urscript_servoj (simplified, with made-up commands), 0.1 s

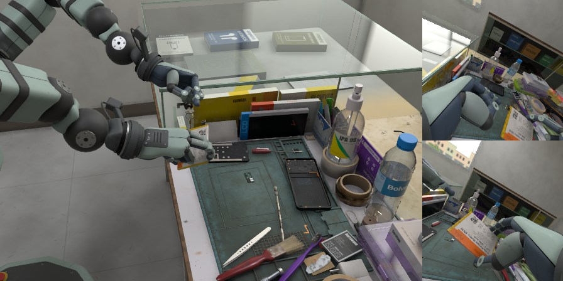R joints 157 17 36 130 43 28 33, 529 -124 159, 49 25 -84, 85 -33 40, 57, tips 12 5 104, 20 74 105, 5 74 105, -9 36 47. L joints 128 35 67 112 28 16 40, 556 -16 208, 21 -92 -34, -93 -30 23, 0, tips 18 -37 67, 15 -40 105, 5 -37 62, -8 -34 56. Torso joints 526. Camera 447 -674 620, 17 78 -61, 98 -21 0
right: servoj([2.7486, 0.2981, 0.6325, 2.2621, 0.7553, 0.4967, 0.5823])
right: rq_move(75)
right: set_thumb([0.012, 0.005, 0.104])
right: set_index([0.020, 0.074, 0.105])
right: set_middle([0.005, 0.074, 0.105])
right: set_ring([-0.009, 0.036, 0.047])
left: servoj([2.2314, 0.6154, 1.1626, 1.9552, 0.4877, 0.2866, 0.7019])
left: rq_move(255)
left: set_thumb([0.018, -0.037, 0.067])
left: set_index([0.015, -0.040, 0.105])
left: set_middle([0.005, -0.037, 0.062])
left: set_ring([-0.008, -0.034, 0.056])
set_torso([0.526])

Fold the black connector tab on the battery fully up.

right: servoj([2.7634, 0.3893, 0.6102, 2.2792, 0.6651, 0.5392, 0.4157])
right: rq_move(123)
right: set_thumb([0.015, 0.039, 0.098])
right: set_index([0.019, 0.055, 0.104])
right: set_middle([0.005, 0.058, 0.103])
right: set_ring([-0.008, 0.036, 0.047])
left: servoj([2.2136, 0.5770, 1.1687, 1.9561, 0.4861, 0.3352, 0.7507])
left: set_middle([0.005, -0.036, 0.062])
